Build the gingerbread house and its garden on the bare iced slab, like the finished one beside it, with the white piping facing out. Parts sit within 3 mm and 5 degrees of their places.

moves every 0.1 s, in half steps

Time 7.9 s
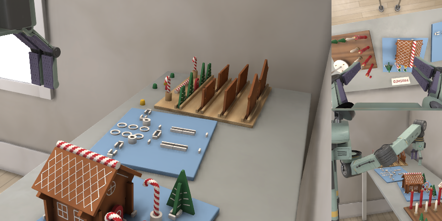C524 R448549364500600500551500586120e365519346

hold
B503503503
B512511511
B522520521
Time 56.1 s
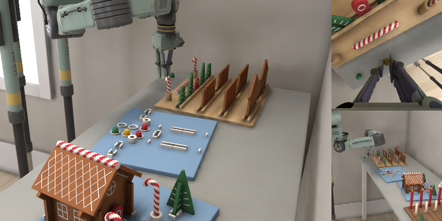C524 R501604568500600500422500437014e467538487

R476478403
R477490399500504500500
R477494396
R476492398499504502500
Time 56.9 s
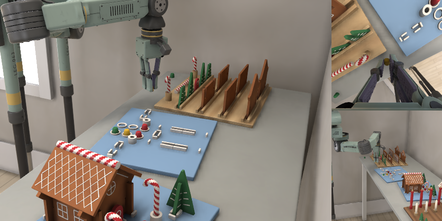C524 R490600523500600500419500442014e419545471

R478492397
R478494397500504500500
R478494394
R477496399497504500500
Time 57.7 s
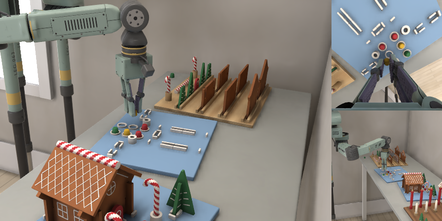C524 R481603482500600501416501446014e392553474

R498532480
R501522496497500500500
R500514500
R500508503
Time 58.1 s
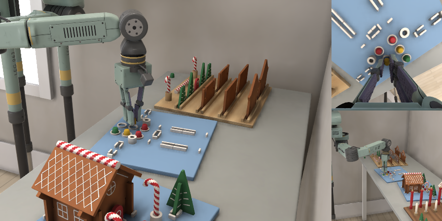C524 R481608480500600500416500446014e391555474

R502504501
hold
R500500500
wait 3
R500504500
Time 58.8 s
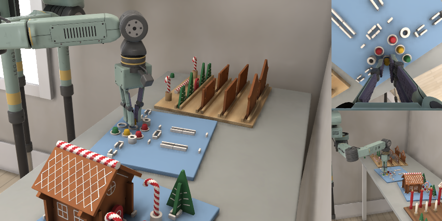C524 R481608480500600500416500446014e391555474

R500508500
R500510500
R500508500
R500506500
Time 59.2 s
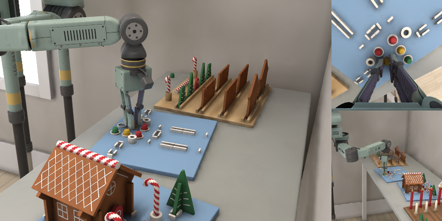C524 R481610480500600500416500446014e391556474

R500506500
hold
R500502500
hold
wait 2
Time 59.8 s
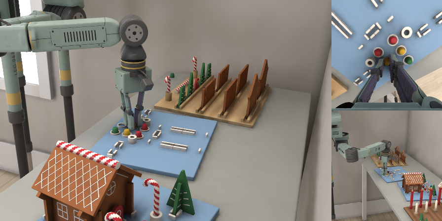C524 R481611480500600500416500446014e391556474

R500500500499500502510
hold
R500500500500500500500
hold
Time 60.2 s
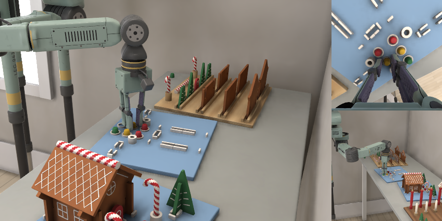C524 R481611480500600499416499446024e391556474

hold
hold
R502484501500500500505
R502464504
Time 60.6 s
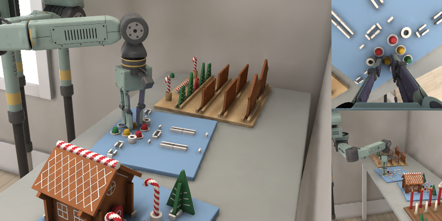C524 R481610480500600499416499446024e391556474

R502444514
R505434529
R514436557
R520448582
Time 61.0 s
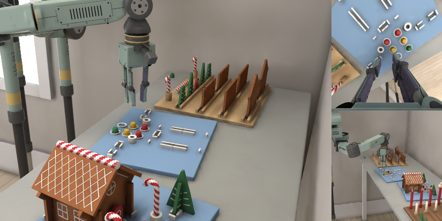C524 R483595490500600499416499446029e394548474

R522466596502502501500e551472494
R524480600e556476493
R525490605e565476495
R525496605500502500500e571474497
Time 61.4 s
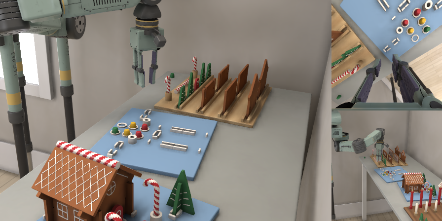C524 R488591512499600499415499447029e407541472

R526500606e578472500
R525500605503502500500e582472505
R525500605e590474511
R526500606e596472519
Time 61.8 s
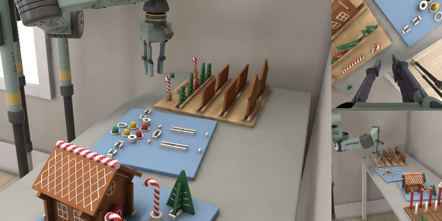C524 R494590536500600499415499448029e426534474

R526500604501502498500e599470529
R526500606e603474534
R526498604e613506534
R526500604503502500500e614510545
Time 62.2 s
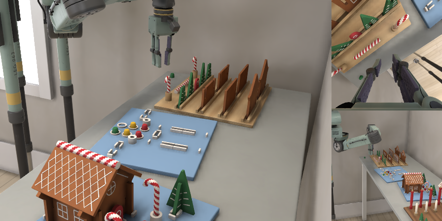C524 R499590556500600499414499449029e450530481

R524502602e600490557
R524502602e601502563
R524506602501502498500e603520567
R524516602e592512574
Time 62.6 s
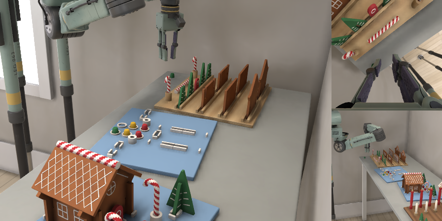C524 R505591582500600500413500450029e473531495

R524528600e578504578
R521542590e568510576
R515554562
R509558537
